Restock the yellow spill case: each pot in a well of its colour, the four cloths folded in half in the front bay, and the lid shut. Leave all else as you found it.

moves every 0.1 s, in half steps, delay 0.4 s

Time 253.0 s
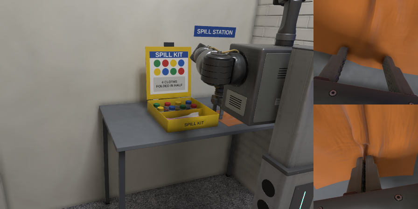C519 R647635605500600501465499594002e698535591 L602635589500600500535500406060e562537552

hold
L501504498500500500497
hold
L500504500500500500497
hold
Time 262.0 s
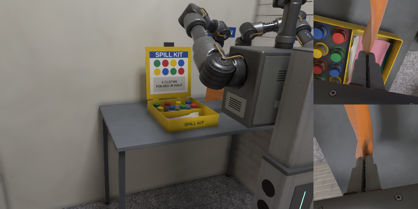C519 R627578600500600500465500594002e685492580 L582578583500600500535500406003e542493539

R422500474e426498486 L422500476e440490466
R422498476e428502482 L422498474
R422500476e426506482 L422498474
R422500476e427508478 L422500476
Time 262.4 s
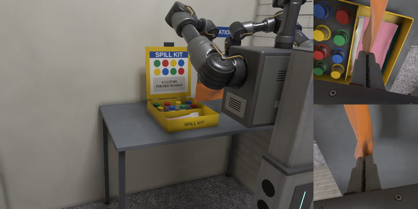C519 R610578595500600500465500594002e670492580 L565578579500600500535500406003e527492534

R422500476e426508475 L422500476
R424500475e425510471 L422500476
R422500474e425510466 L422498476
R423504477e426514463 L424502475
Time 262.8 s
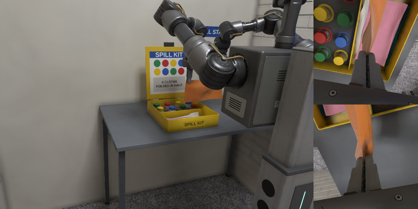C519 R593578590500600500465500594002e654493577 L548578574500600500535500406003e514491527

R435516481 L435516481
R451530489 L451532489
R474544497 L474544497
R490552503 L490552503
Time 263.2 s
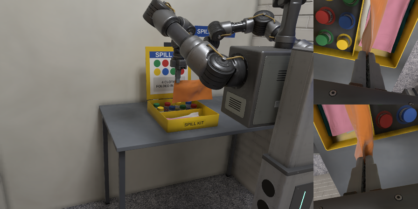C519 R577578586500600500465500594002e638495571 L532578569500600500535500406003e502491519

R500548506 L499548504e488536515
R501536504 L501536504
R499520502 L499518502
hold
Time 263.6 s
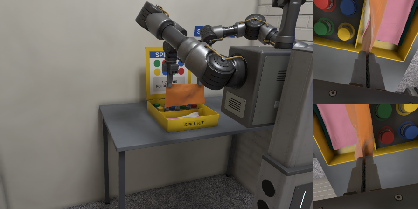C519 R568585583500600500465500594002e627500566 L523585567500600500535500406003e495495515

hold
R503498499
hold
L500500500
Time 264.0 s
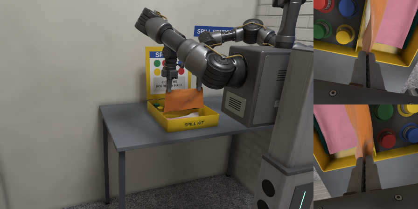C519 R567592584500600500465500594002e626505569 L522591568500600500535500406003e494501517

hold
hold
hold
hold
R499508508 L498508506
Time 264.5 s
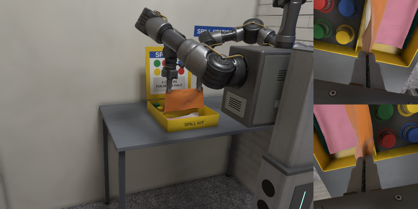C519 R568592584500600500465500594002e626505569 L523591568500600500535500406003e494501517

R496514518 L494516511
R494522521498502499500 L493524514
R495524519500502500500 L493526512
R501528503504500501500 L501530496504500501500
R508530484506500502500 L509530482506500502500
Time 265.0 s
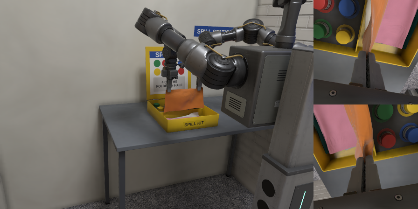C519 R568592585500600501465499594002e626506569 L522592568500600500535500406003e494501518

R513530471506500502500 L512530472506500502500
R513530469506500502500 L512530468506500502500
R511532470506500502500 L511530470506502502500
R510532472506500502500 L511530470506502502500
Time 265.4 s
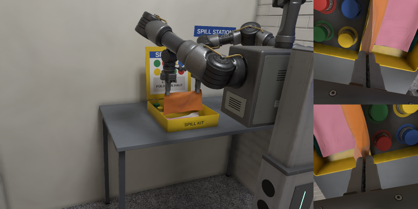C519 R567597588500600501465499594002e625509569 L521597570500600501535501406003e493505519

R512530472506500502500 L511530470506500502500
R513530471505500504500 L513530469506500502500
R513530471505500504500e502510505 L513528469506500502500
R513530471506500502500 L513530469506500502500
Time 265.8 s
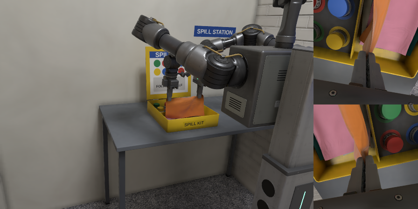C519 R569603583499600504465495594002e628512573 L523603564498600505535505406003e490508517

R511528470506498502500 L512530468508500503500e497512501
R511528470506498502500 L512530468508500503500
R513528471508500503500 L513528469506500502500
R513530471508500503500 L513528469506500502500
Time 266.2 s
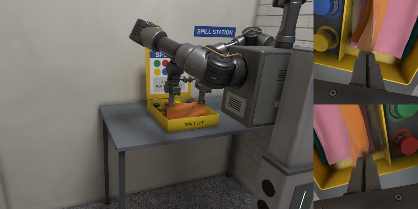C519 R571610576496600509466490594002e629515575 L526610557497600509534510407003e487512516

R510528472506500502500 L511528470506500502500
R510528472506500502500 L511528470506500502500
R511526474506500502500 L510526472506500502500
R509520480 L510520478505500504500
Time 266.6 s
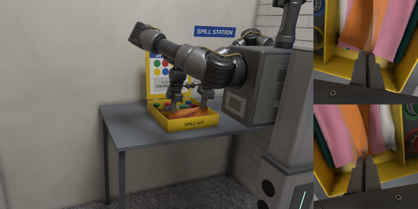C519 R574616570495599514466485593002e629518575 L529616551495599514534515407003e486516517

R506512489502500501500 L507512488
hold
R501500498
hold
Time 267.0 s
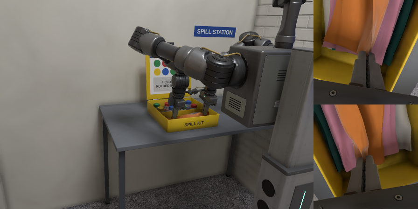C519 R576622564493598518466481592002e627521574 L531622545494598518534519408003e486520518

hold
R501500498504500501500 L501500498
R501502496508500503500 L501500496502500501500
R502502494508500503500
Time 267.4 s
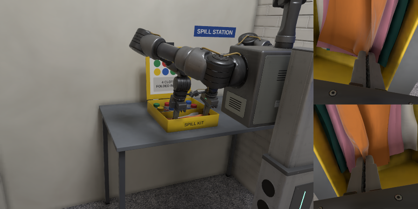C519 R577624563493598519466480592002e626522574 L532624543492598519534521408003e487522520

R502502494508500503500 L502502494
R504502495508500503500 L502502494502500501500
R505502493509500503500
R503502492508500503500 L501500496502500501500
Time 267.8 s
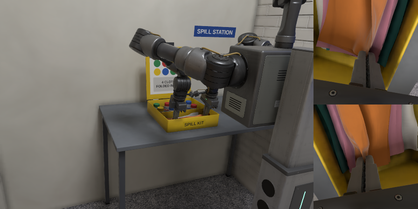C519 R577624562492597521466477591002e625522574 L532624543492598520534521408003e487522520

R501502492508500503500
R502502494508500503500 L501502496502500501500
R504502495509500503500 L501502496
R502502494508500503500e483494483 L501500496502500501500
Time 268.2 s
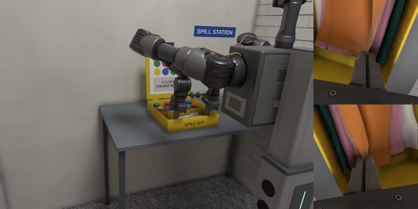C519 R577624561490596527467472590002e623522572 L532624542492597521534522409003e487522520

R502502494508500503500e486494486 L501500496
R501500496
hold
hold
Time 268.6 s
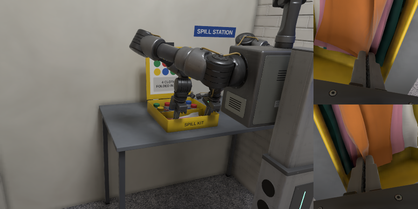C519 R577625559488594532467466588002e621523570 L532625541492597522534523409003e488523520

R497492509496500499500 L499490508498500499500
R493482519492500497500 L494478517496500499500
R488472528487500495500 L490468526492500497500
R486468533485500495500 L488464532491500497500
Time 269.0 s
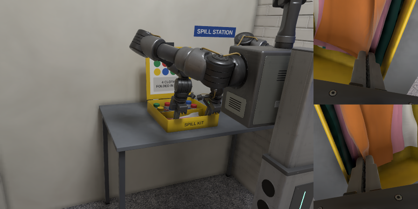C519 R578625559487593535468462587002e619522568 L532625540492597522534524409003e488523521

R486466539483500494500 L487460536489500494500
R484464539483500494500 L487458536489500494500e501464485
R483462541483500494500 L487456536489500496500
R484464539485500495500 L487458536491500497500
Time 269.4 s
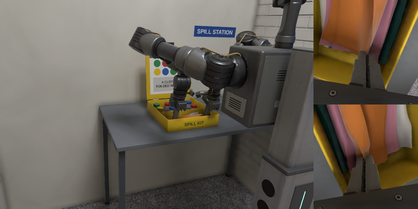C519 R576622562489595530467468589002e622520571 L531621543493598519534521408003e487520519

R486466539485500495500 L487460536491500497500
R485466541487500495500 L486462538492500497500
R484466543488500493500 L486462538492500497500
R485468541488502493500 L485464535492500497500
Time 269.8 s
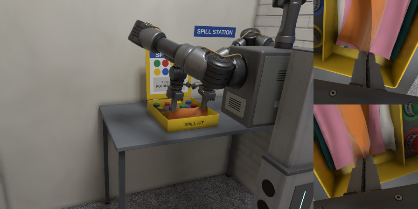C519 R573615570493598518466480592002e628516574 L528612551496599511535512407003e487512516

R484468539487502495500 L485466535492500497500
R486472538489500496500 L488470534492500497500
R487478536 L489476530
R487486531498500499500 L490484526
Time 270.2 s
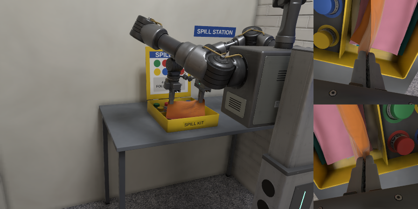C519 R570608578496599509465490593002e629514574 L526605558498600506535506406003e489508516

R489490530 L490490522
R490494526 L491492518
R494498517 L496496511
hold
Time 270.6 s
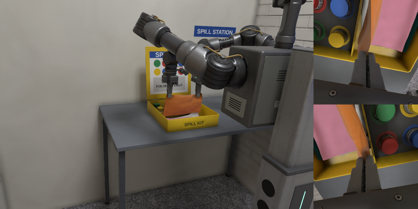C519 R567602587500600500465500594002e625513571 L523598566500600500535500406003e492505518

hold
hold
hold
hold
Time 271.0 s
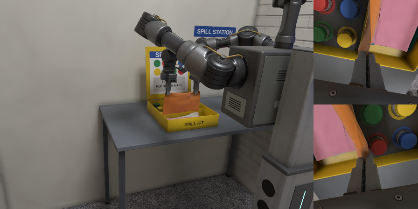C519 R565600592500600500466500594002e621514568 L522596570500600500535500406003e493505519

hold
hold
hold
R504500489 L501504496
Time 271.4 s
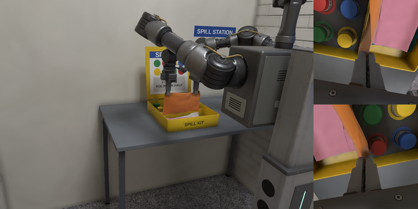C519 R565600592500600500466500594002e621514568 L522596570500600501535500406003e493505519

R508504477e511488506 L500508494
R510508472 L502514488
R511514470 L504518484e496504499
R510522472502500501500 L507526481502500501500
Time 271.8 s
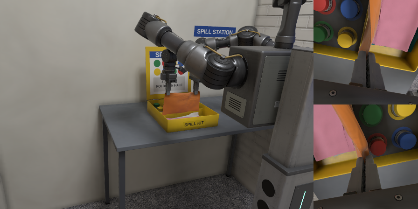C519 R565600592500600500466500594002e621514568 L522596570500600501535500406003e493505519

R511530474506500502500 L509532480506500502500
R511534474506500502500 L509534476506500502500
R510534474506500502500 L510532474506500502500
R510530472508498503500 L512532472508500503500
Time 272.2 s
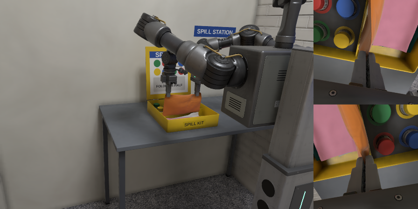C519 R567602587500600500466500594002e624513570 L522599568500600501535500406003e492506519

R510528474508498503500 L513532471508500503500
R511526474508500503500 L512528468506500502500
R512524472508500503500 L512528468506500502500
R512524472509500503500 L512528468508500503500
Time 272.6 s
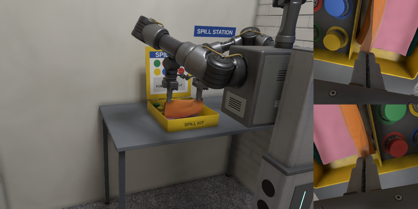C519 R569609582499600504466495594002e627516573 L524606563499600504535505406003e490509518

R512524472509500503500 L513528469508500503500
R512524472508500503500 L513528469508500503500e501514504
R510524474508500503500 L513528471506500502500
R510524474509500503500 L513528471506500502500
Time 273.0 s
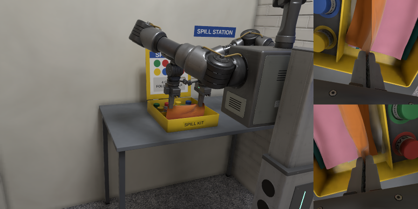C519 R571614576496599510465489593002e628518574 L526612557497600509535510407003e487513517

R511522474509500503500 L513528471508500503500
R511520476508500503500e489506494 L510524472508500503500
R507518479506500502500e491504495 L508520477
R504510489 L505512487502500501500
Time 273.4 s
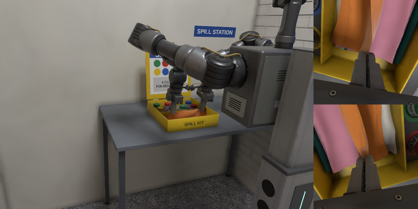C519 R573620570494598516466483592002e627521575 L529618550495599515534516407003e486517517

hold
hold
hold
R501500498499500502510 L500498500499500502510
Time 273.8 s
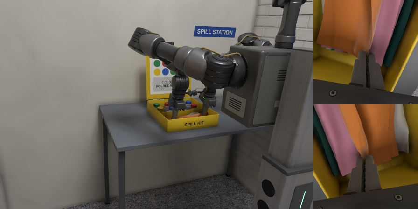C519 R575624565492597522466476591002e625523573 L531623544493598519534520408003e486521519

hold
R502500501500500500500
hold
R501498496502500501500 L501500498
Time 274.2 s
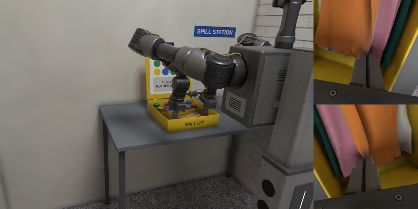C519 R575624565492597522466476591002e625523573 L531624544493598519534520408003e486522519

R505496487504500501500 L502498494
R507494479504500501500 L505496491
R509492476504500501500 L506494489
R509488476 L504490489
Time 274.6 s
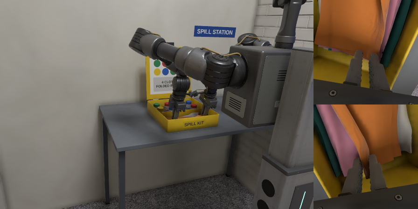C519 R575624565492597522466476591012e625523574 L531624544493598519534520408013e487521519

R509480480496500499500 L504480489498500499500
R509470482491500497500 L503470491494500498500
R508462484489500496500 L505462491491500497500
R506458489485500495500 L504456495489500496500
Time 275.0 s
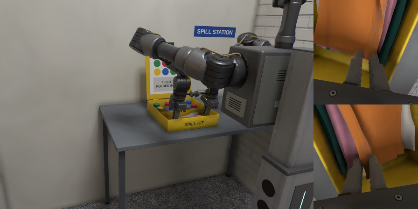C519 R576623561491596525466474590012e624522573 L532623542493598519534520408013e487521519

R502454494483500494500 L503452499487500495500
R497452501482500491500e520466503 L499452504485500495500e499458478
R497450508482500491500 L497450508485500495500e499456478
R497452509481500493500 L497454509487500495500e502464484
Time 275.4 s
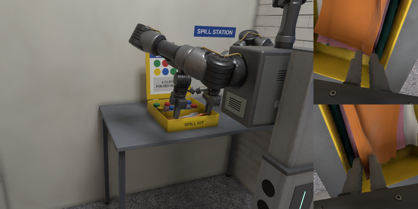C519 R578618557492598520466478592012e626518573 L532618540494599516534517408013e487516518

R497462509485500495500 L498462506489500496500
R498476506491500497500 L499476504492500497500
hold
hold
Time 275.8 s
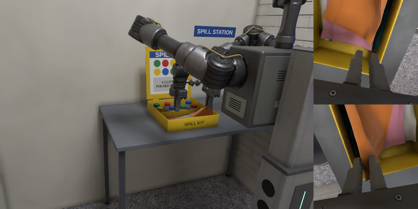C519 R578608557497600507465492593012e630511574 L532607541498600506535506406013e487507513

hold
hold
hold
hold
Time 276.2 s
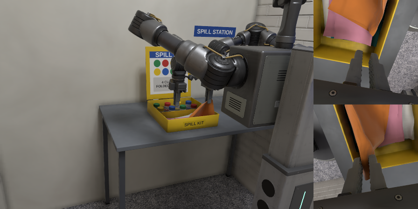C519 R577602558500600500465500594012e632509574 L532602542500600500535500406013e487504512

hold
R500500500500500500497 L504504499496500499509
R500500500500500500508 L508510501491500497500
R500500500500500500497 L514518503487500495500
L516522502486500493500
L519524500484500492500
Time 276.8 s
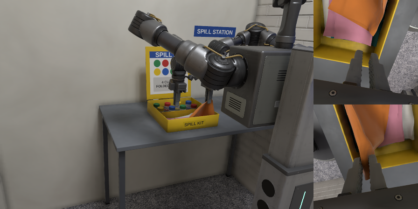C519 R577602558500600500465500594012e632509574 L532602542500600500535500406013e487504512

R500498500500500500497 L517522500481500493500
L516522502481500493500
R502500501 L518524502483500494500
L518524502483500494500
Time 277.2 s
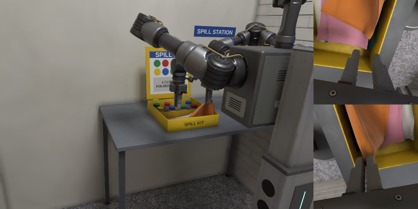C519 R577602558500600500465500594004e632509574 L534605542503600492534491407022e489507515

L515522499485500495500
R500500500500500500508 L511524500491500497500
L509526499495500496500
L507526498e505516510
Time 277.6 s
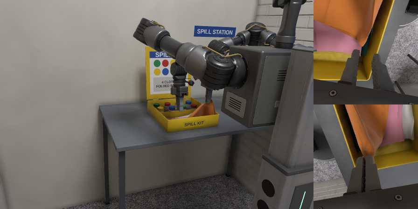C519 R577602558500600500465500594002e632509574 L538610542508597479534478409022e492512521

L505524498
L505516498
L503506499
hold
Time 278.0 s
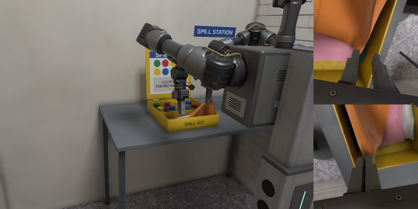C519 R577602559500600500465500594003e632509574 L540615542511595471533469411022e495517526

hold
hold
hold
L500508500
